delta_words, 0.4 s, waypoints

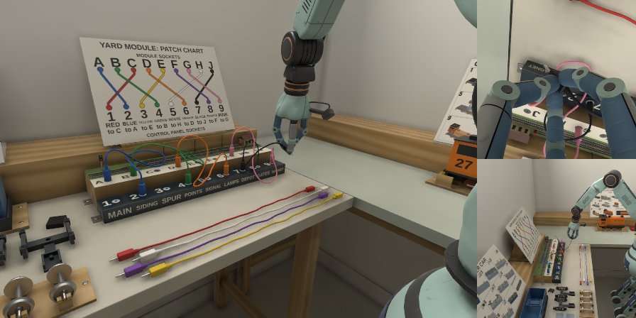R 145 211 730, 1 98 20, -91 9 -41, 4, tips 0 -5 144, 12 4 146, -11 4 146. Base. Camera 326, 1 33 94, 100 -4 0

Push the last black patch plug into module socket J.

R left 1 up 3 away 2 tipnear 1 tipleft 1 close 4t500503498i486496493m514495492 B500500500
